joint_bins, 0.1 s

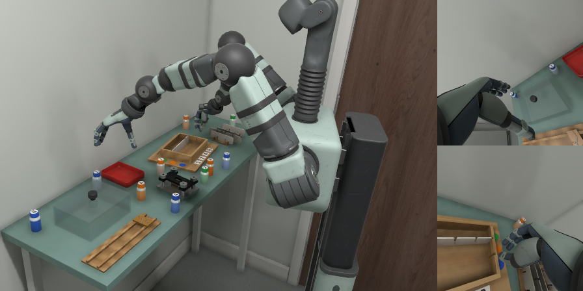R joints 131 15 -51 114 -27 20 25, 421 -530 96, 19 11 -98, 56 -83 2, 12, tips 12 27 105, 20 52 105, 5 51 105, -9 34 55. L joints 151 -6 33 93 30 -21 8, 561 29 271, 0 0 -100, -100 0 0, 81, tips 13 10 103, 18 -89 104, 3 -89 105, -11 -90 102. Torso joints 749. Base. Camera 157 1059 825, 10 -89 -45, -99 -15 8

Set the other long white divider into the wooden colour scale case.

126 126 128 128 139 125 143 41 128 128 128 128 128 128 128 128 128 128 128 128 128 128 128 128 128 128 128 255 128 128 128 128 128 128 128 128 128 128 128 128 128 128 128 128
